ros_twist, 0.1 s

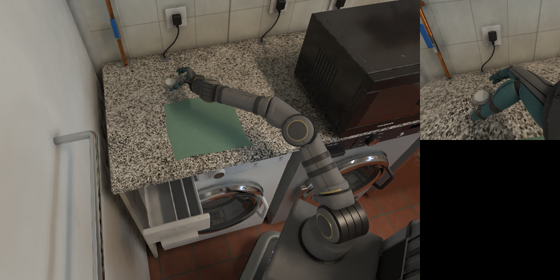R 748 -239 963, 80 17 -57, 28 -95 11, 78, tips 12 -6 104, 18 85 105, 4 84 105. Camera 227 422 1688, 29 -52 -80, -87 -49 0

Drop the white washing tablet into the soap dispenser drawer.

twist: {linear: {x: 0.054, y: -0.006, z: -0.064}, angular: {x: 0.00, y: 0.00, z: 0.00}}
gripper: {position: 0.078}
thumb: {thumb_x: 0.000, thumb_y: 0.000, thumb_z: 0.000}
index: {index_x: 0.000, index_y: 0.000, index_z: 0.000}
middle: {middle_x: 0.000, middle_y: 0.000, middle_z: 0.000}
